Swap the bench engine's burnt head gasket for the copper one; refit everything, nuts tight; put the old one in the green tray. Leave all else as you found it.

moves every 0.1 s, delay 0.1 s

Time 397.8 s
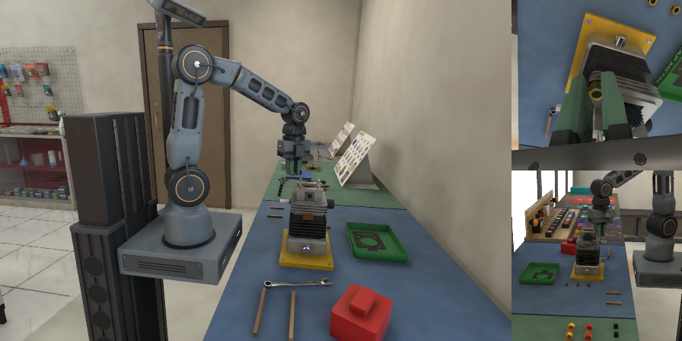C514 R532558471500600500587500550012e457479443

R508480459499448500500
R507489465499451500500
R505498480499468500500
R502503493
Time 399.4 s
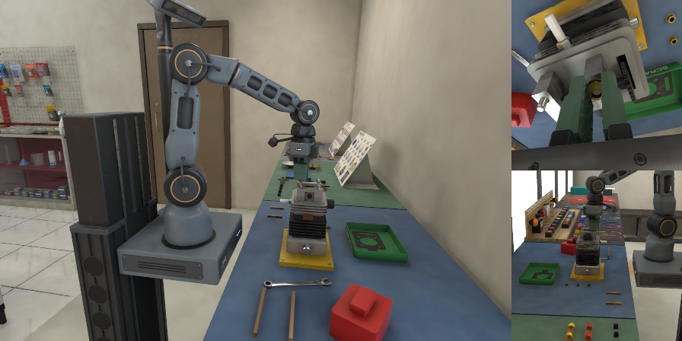C514 R535560457500600500538500593012e457479442

R500501500500523499500
R500501500500547499500
R501501500500557500500
R501501500501557500500
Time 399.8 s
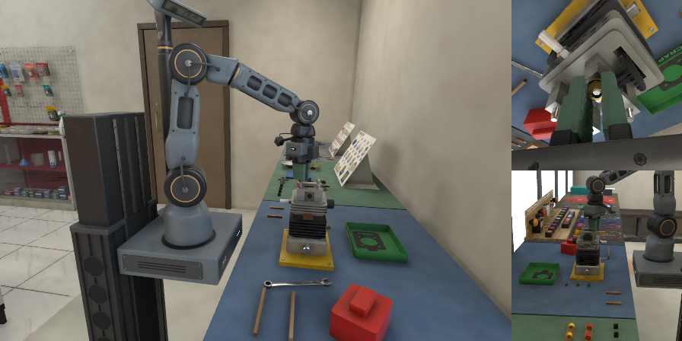C514 R535560457500600500585500552012e457479442

R501501500500557499500
R501501500500558499500
R501501500500558499500
R501501500500558499500
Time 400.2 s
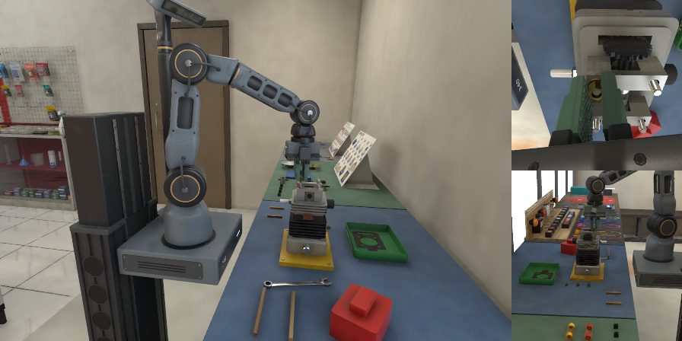C514 R535560457500600500598500482012e457479442

R501501500500558499500
R501501500500558499500
R501501500500558499500
R501501500500558499500
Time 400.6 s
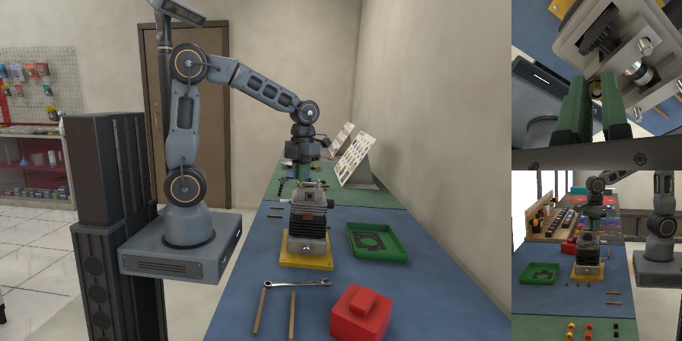C514 R535560457500600500542500409012e457479442

R501501500500558499500
R501501500500558499500
R501501500500558499500
R501501500500558499500
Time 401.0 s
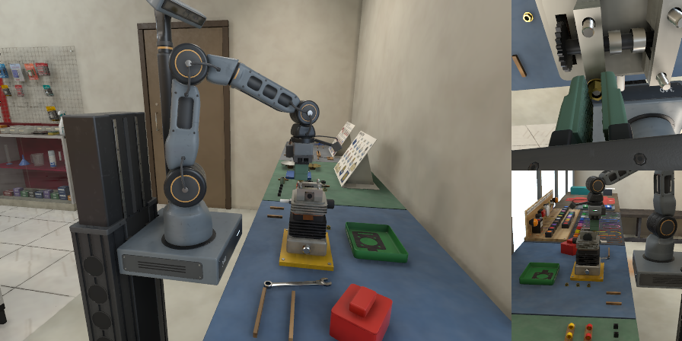C514 R535560457500600500460500408012e457479442

R501501500500557499500
R501501500500557499500
R501501500500558499500
R501500500500558499500
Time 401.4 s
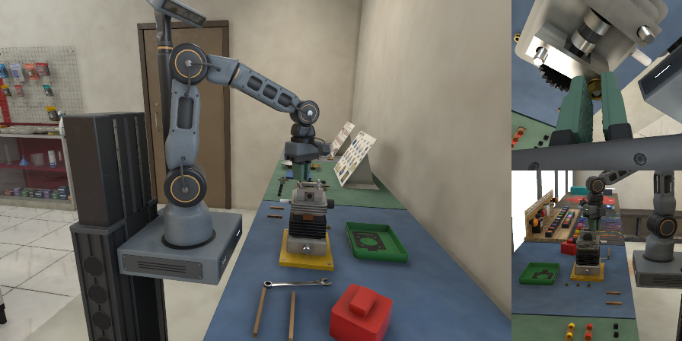C514 R535560457500600500409500458012e457479442

R501500500500558499500
R501500500500558499500
R501500500500557499500
R501500500500557499500
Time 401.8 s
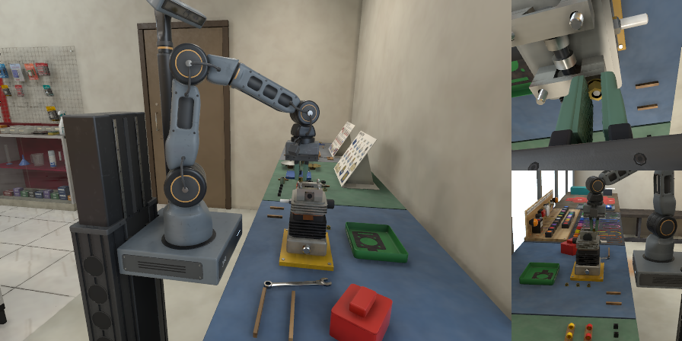C514 R535560457500600500409499540012e457479442

R501500500500557499500
R501500500500553499500
R501500500500534499500
hold
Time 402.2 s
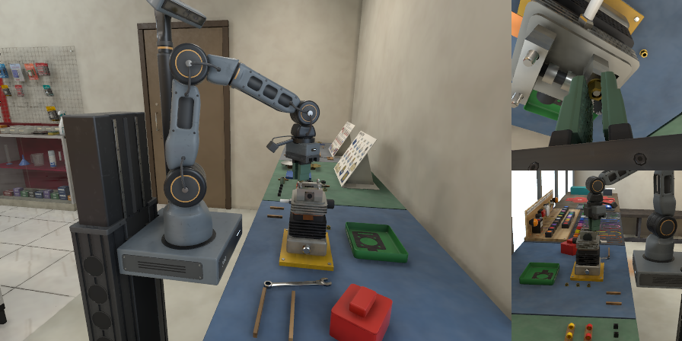C514 R535560457500600501456499590012e457479442

hold
R501500500500500500500
hold
R500500500500500500510
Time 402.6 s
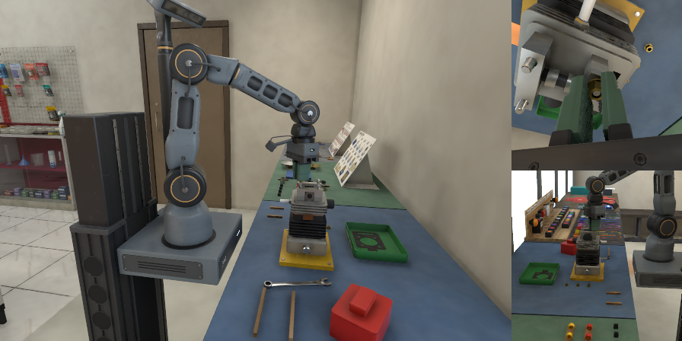C514 R535560457500600501459499591012e457479442

R500500500500499500508
hold
hold
R500500500500496500500
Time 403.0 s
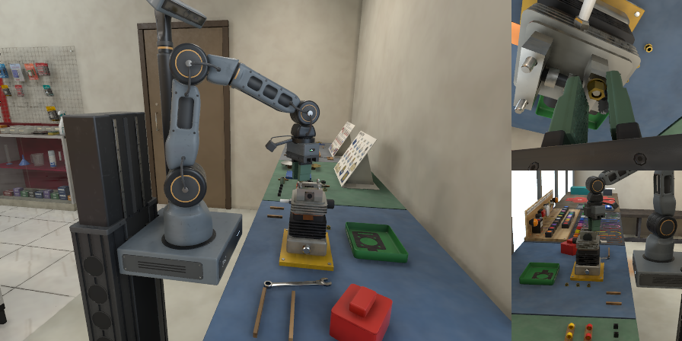C514 R535560457500600501458499591020e457479442

R500500500500476500500
R500500500500454500500
R500500500500443500500
R500500500500441500500
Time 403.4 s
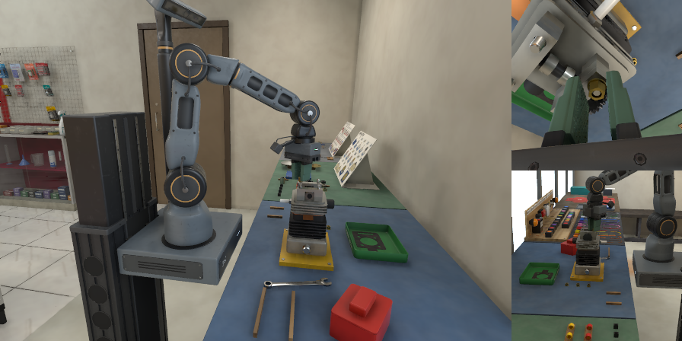C514 R535560457500600500416500555020e457479442

R500500500500441500500
R500500500500441500500
R500500499500441501500
R500500499499440501500
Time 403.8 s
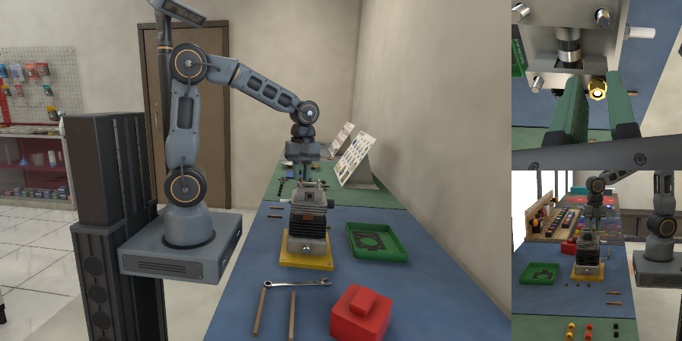C514 R535560457500600500404500471020e457479442

R500500500500440500500
R500500500500441500500
R500500500500441500500
R500500500500441501500
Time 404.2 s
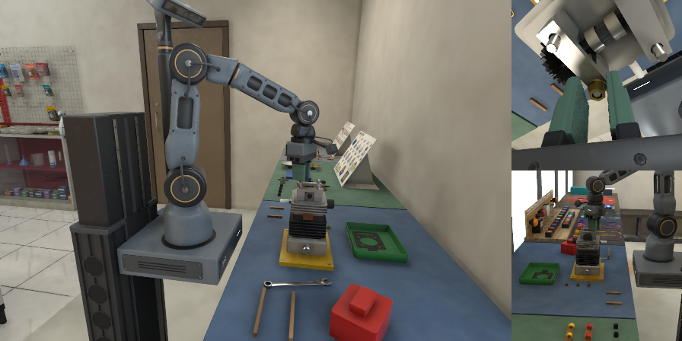C514 R535560457500600500461500408020e457479442

R500500500500441501500
R500500500500441500500
R500500500500441500500
R500500500500440500500
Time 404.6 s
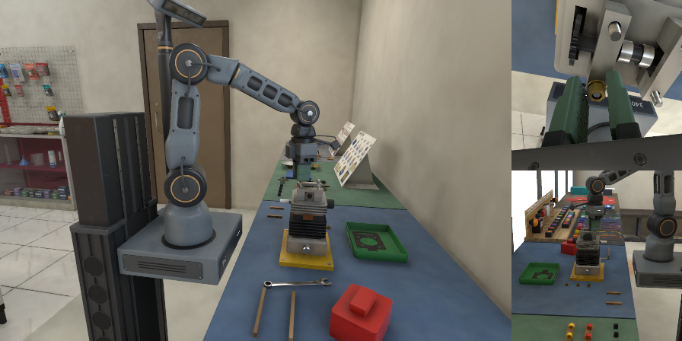C514 R535560457500600501545500411020e457479442

R500500500500440501500
R500500500499441501500
R500500500500441500500
R500500500500441500500
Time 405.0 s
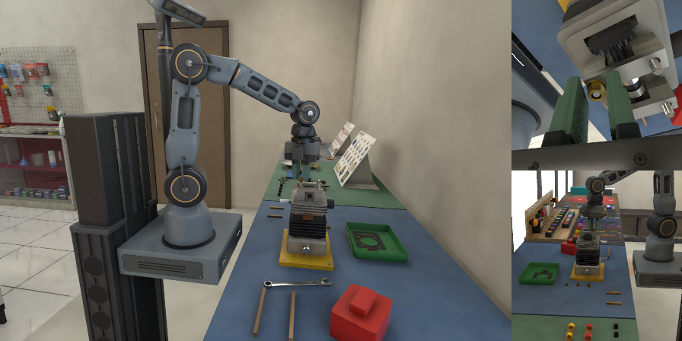C514 R535560457500600500599500488020e457479442

R500500499500441500500
R500500500500441500500
R500500500500441500500
R500500500500444500480
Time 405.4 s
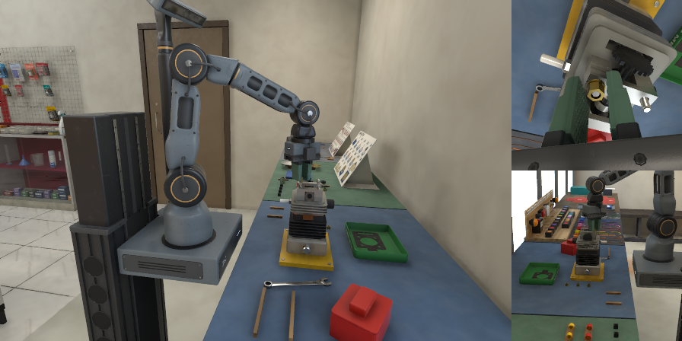C514 R535560457500600500580500560020e457479442

R500500500500465500500
R500500500500487500500
hold
hold
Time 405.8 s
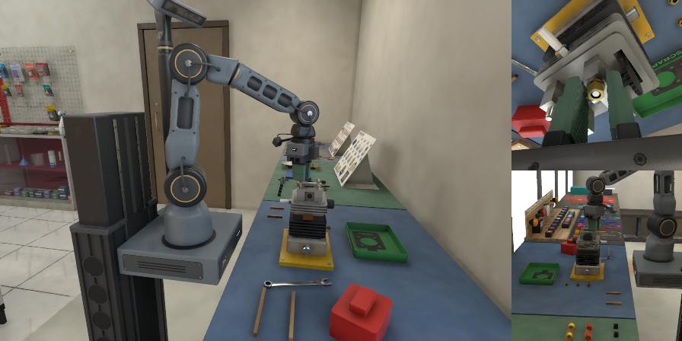C514 R535560457500600500558499582013e457479442

hold
R501500500500504500500
R501500500500524500500
R501500500500546500500
